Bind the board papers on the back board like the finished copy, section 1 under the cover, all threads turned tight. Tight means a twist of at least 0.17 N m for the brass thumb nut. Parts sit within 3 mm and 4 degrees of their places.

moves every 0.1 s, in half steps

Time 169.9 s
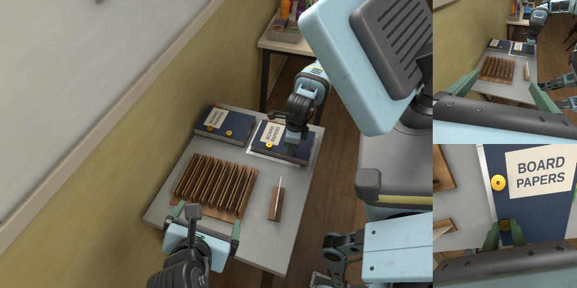C548 R554717431500600501531499595024e603656490 L489646331514554583594520471110e521663239

R500502500499574498500
R500502500499588498500e504506499
R500502500500594500500
R498502501500596500500
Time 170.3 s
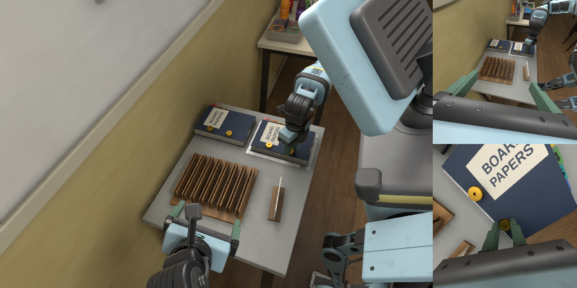C548 R554717431500600500576500565024e604658490 L489646331514554583594520471110e521663239

R500502500499596498500
R500502500497594500500
R500502500500582500500e503506500
R500502500500568500500
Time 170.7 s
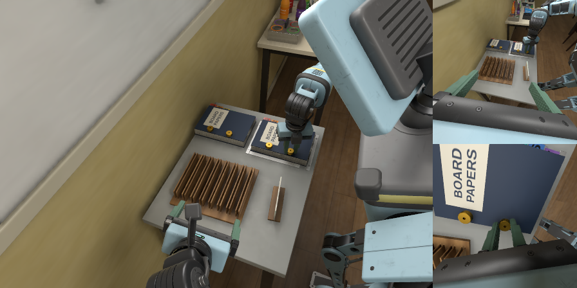C548 R555717431500600500600500498023e605660489 L489646331514554583594520471110e521663239

R499502498500542500500
hold
R498500501
hold
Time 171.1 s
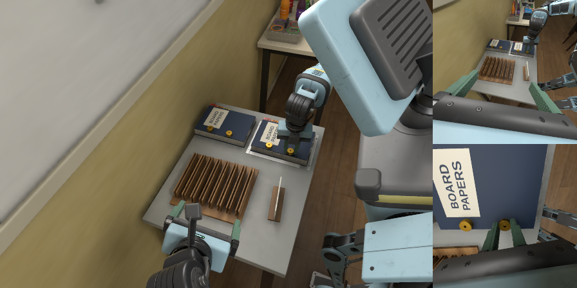C548 R555717431499600500598501481024e605661489 L489646331514554583594520471110e521663239

R498500501500502500514
hold
hold
hold
